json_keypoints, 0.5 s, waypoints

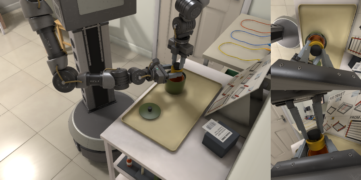R 402 242 821, 16 98 -12, 99 -16 0, 54. L 402 245 857, 0 0 -100, 98 18 0, 35. Base. Camera 1094 -374 1545, -63 36 -69, 49 87 0
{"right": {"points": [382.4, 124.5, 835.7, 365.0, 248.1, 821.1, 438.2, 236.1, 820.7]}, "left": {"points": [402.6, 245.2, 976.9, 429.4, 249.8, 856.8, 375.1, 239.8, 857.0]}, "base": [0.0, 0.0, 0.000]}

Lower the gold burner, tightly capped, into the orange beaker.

{"right": {"points": [382.8, 124.3, 835.9, 370.1, 247.0, 821.2, 433.5, 236.8, 821.1]}, "left": {"points": [403.5, 245.0, 977.0, 417.0, 224.3, 857.0, 388.5, 265.3, 857.1]}}
